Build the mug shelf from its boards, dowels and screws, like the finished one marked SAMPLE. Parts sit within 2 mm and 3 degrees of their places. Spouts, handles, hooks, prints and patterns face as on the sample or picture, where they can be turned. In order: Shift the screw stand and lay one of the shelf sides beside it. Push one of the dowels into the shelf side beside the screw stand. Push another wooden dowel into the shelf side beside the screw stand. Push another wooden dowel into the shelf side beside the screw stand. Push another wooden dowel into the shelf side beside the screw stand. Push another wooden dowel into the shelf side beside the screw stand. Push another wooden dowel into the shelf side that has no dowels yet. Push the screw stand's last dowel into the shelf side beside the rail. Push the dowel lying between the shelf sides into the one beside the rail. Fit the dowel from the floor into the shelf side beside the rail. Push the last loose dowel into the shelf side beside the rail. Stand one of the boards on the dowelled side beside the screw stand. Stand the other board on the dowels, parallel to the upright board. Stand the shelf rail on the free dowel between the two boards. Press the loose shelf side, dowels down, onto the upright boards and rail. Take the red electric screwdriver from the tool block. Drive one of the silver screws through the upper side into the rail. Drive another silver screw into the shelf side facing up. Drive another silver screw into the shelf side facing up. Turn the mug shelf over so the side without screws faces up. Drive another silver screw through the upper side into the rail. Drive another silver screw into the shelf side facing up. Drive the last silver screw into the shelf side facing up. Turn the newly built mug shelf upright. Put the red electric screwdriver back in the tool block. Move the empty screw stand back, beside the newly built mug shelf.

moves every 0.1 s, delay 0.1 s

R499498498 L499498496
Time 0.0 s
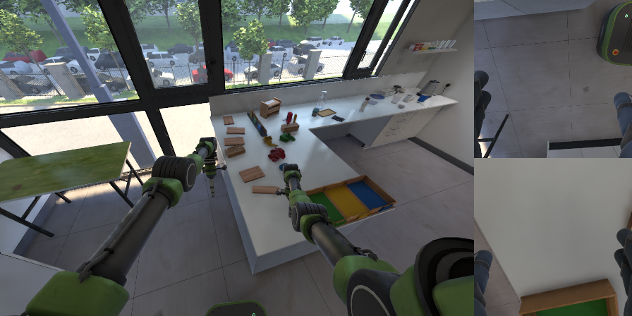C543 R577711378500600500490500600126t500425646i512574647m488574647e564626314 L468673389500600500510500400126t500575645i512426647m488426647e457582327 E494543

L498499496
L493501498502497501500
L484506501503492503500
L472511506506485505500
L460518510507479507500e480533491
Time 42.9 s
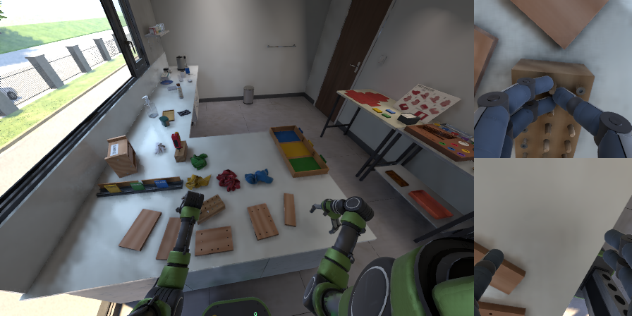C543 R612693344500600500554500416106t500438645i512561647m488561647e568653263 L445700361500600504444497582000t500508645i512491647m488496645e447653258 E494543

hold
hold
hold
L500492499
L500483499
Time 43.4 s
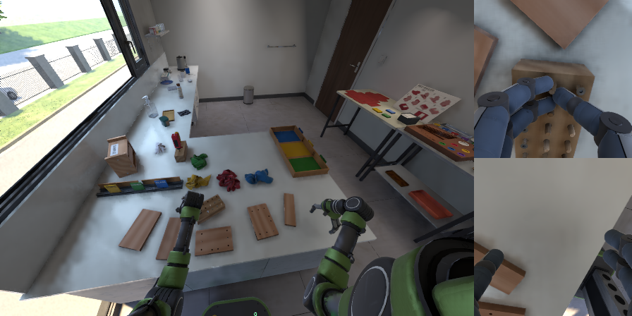C543 R612693344500600500554500416106t500438645i512561647m488561647e568653263 L445700361500600504444497582000t500508645i512491647m488496645e447653258 E494543

L503473497t500496499i500507497
L508470492
L523475480498500500500
L537485467497500500500
L549494457496500500500
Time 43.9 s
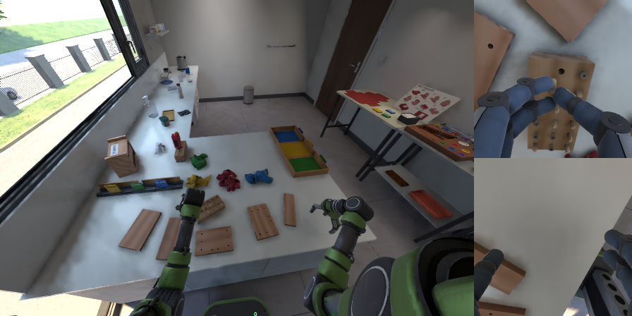C543 R612693344500600500554500416106t500438645i512561647m488561647e568653263 L450691357500600503444497583000t500508645i512492647m488496645e448653258 E494543

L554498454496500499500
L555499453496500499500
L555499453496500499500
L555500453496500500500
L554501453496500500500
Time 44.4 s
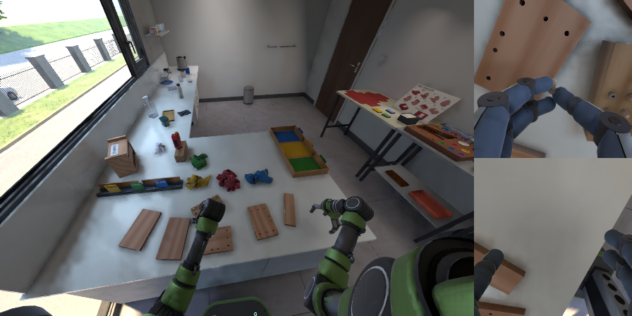C543 R612693344500600500554500416106t500438645i512561647m488561647e568653263 L472690339500600498444502583000t500508645i512492647m488496645e450654248 E494543

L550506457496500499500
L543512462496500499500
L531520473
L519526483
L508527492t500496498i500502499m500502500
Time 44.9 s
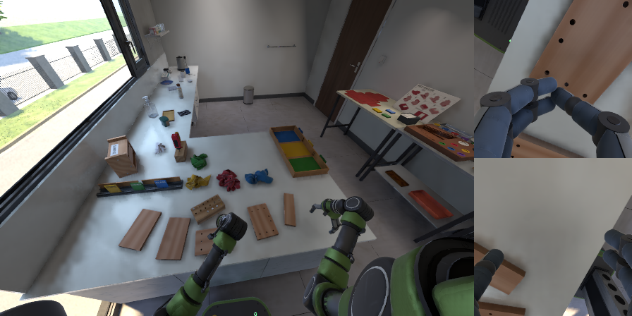C543 R612693344500600500554500416106t500438645i512561647m488561647e568653264 L490694323500600494444505582000t500506644i512496645m488496645e450655244 E494543

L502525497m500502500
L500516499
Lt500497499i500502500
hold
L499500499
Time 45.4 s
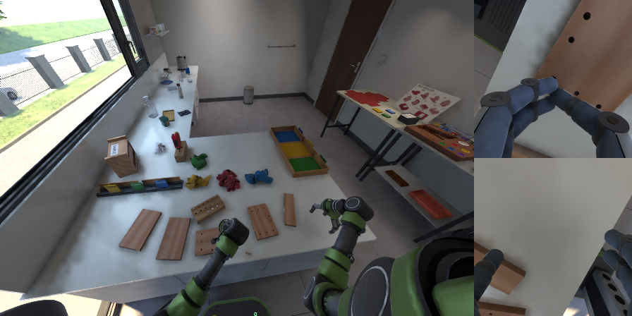C543 R612693344500600500554500416106t500438645i512561647m488561647e568653263 L492702322500600493444506582000t500506644i512496645m488496645e450655243 E494543

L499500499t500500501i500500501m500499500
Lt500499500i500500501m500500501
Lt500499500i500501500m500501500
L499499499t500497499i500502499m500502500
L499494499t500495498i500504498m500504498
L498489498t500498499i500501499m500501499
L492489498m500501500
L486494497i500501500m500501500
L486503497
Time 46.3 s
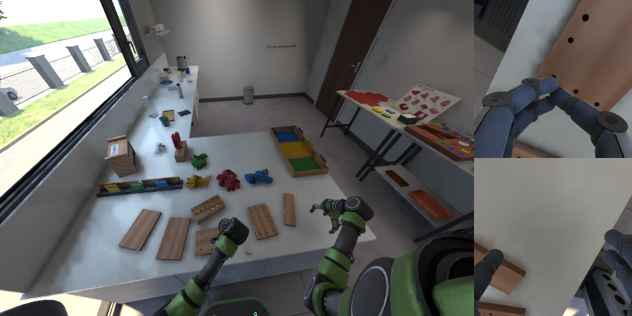C543 R612693344500600500554500416106t500438645i512561647m488561647e568653263 L491699322500600493444506582000t500505645i512496646m488496646e449655243 E494543

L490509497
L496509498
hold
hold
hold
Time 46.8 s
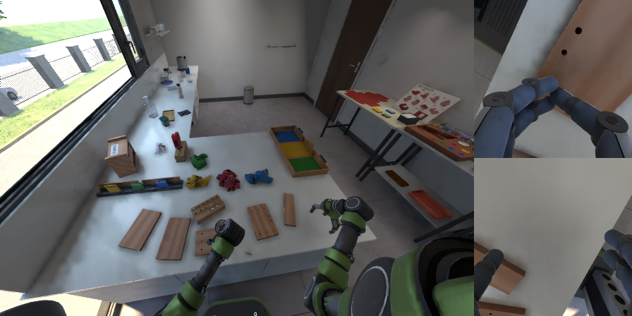C543 R612693344500600500554500416106t500438645i512561647m488561647e568653263 L488702321500600493444506582000t500506645i512496646m488496646e448655240 E494543

L499500499
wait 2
R495497505503500500500t500504500i500496500m500496500 L499491499
R490495512506499500500t500512500i500489500m500488500 L497481500t500501500i500498500m500498500
R481491525512498500500t500512500i500488500 L486471502t500506500i500493500m500493500
R474487535516497500500t500512500i500489500m500489500 L472467504t500509501i500490501m500490501
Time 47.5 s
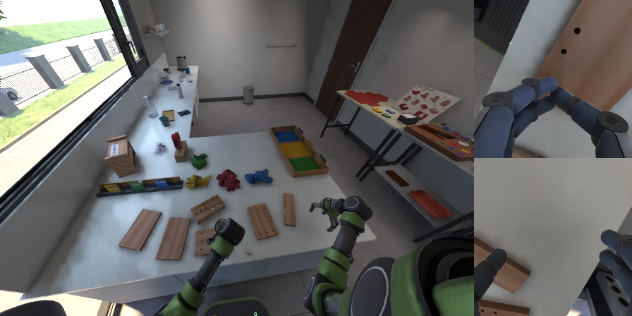C543 R610692347500600503554503416093t500444646i512555647m488555647e567653263 L487699321500600493444506582000t500506645i512495646m488495646e448655241 E494543

R466483544521497500500t500512500i500488500m500488500 L454472507t500509501
R461480548524497500500t500512500i500488500m500488500 L440481509
R458477548525497501500t500512500i500488500m500488500 L432488511i500498500
R457473547526498502500t500512500i500488500m500488500 L429490511
R456470545526499503500t500512500i500488500m500488500 L429491511
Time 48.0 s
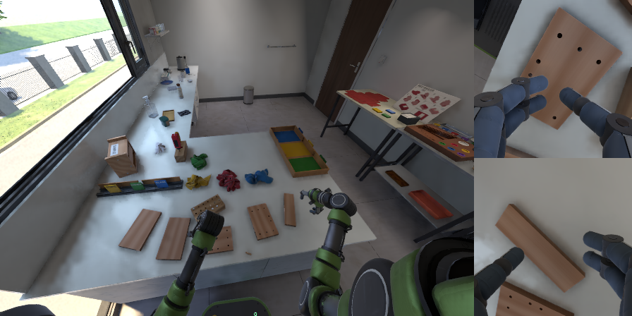C543 R596685366499594533558528423059t500462646i512538647m488538647e564654262 L467689325501600493444506582012t500516646i512486647m488486647e446655238 E494543

R455468542526500505500t500512500i500488500m500488500 L429491511
R454464538525501506500t500512500i500488500m500488500 L431491511
R453462535525502507500t500511500i500487500m500488500 L435491510
R452459530525504509500t500509497i500493498m500493498 L447492509
R452458526525506511500t500503500i500497500m500497500 L461495506
